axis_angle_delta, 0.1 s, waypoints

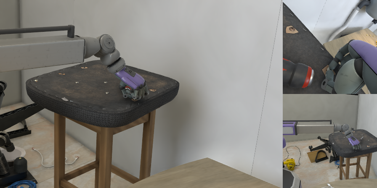R 553 729 198, -1 15 -99, 100 8 0, 0, tips 18 38 103, 19 57 103, 7 34 80, -8 30 72, -18 31 65. Camera 964 -712 783, -24 90 -35, 96 28 7

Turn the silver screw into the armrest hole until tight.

position: -0.1 -0.1 -0.3; rotation: 0.16 -0.02 -0.99 14.7; thumb: 0.0 0.1 -0.1; index: 0.1 -0.3 -0.1; middle: 0.0 0.0 0.0; ring: 0.0 0.0 -0.1; little: 0.0 0.0 0.2
